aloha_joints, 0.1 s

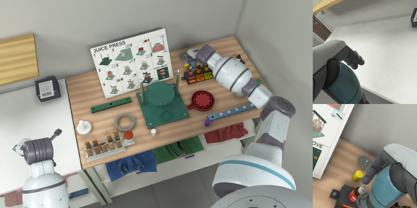R joints -16 61 32 84 40 -63 40, 436 -908 101, 1 0 -100, 57 -82 0, 14, tips 21 34 153, 23 82 155, 9 54 86. L joints 69 13 -48 85 27 -94 45, 808 -34 291, 0 0 -100, -100 0 0, 119, tips 21 14 152, 30 -130 154, 6 -130 154. Torso joints 569. Base. Camera 157 163 1406, 23 -48 -84, -91 -41 -1
[1.200, 0.221, -0.842, 1.491, 0.467, -1.636, 0.789, 1.00, 0.021, 0.014, 0.152, 0.030, -0.130, 0.154, 0.006, -0.130, 0.154, -0.279, 1.067, 0.566, 1.466, 0.706, -1.107, 0.694, 0.12, 0.021, 0.034, 0.153, 0.023, 0.082, 0.155, 0.009, 0.054, 0.086, 0.569, 0.000, 0.000, 0.000]

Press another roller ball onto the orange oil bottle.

[1.200, 0.221, -0.841, 1.491, 0.467, -1.636, 0.789, 1.00, 0.021, 0.013, 0.152, 0.030, -0.130, 0.154, 0.006, -0.130, 0.154, -0.288, 1.076, 0.593, 1.482, 0.715, -1.132, 0.689, 0.11, 0.021, 0.034, 0.153, 0.023, 0.081, 0.155, 0.009, 0.052, 0.091, 0.569, 0.000, 0.000, 0.000]
